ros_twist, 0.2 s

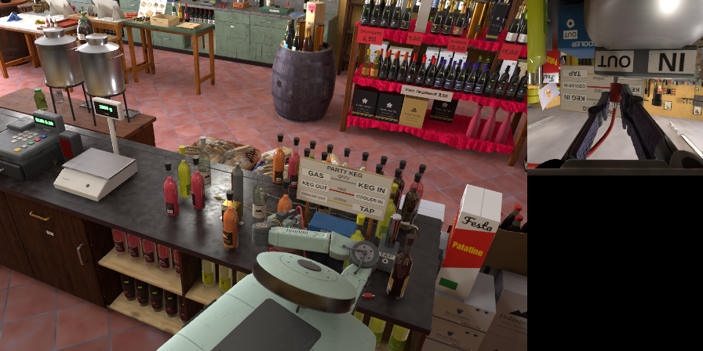R 653 377 265, 96 8 -28, -9 99 -5, 16. Base. Camera -467 -353 1306, 66 53 -54, 64 -77 3

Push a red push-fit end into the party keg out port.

twist: {linear: {x: -0.001, y: 0.000, z: -0.024}, angular: {x: -0.04, y: 0.05, z: -0.01}}
gripper: {position: 0.000}
cmd_vel: {linear: {x: 0.000, y: 0.000}, angular: {z: 0.00}}
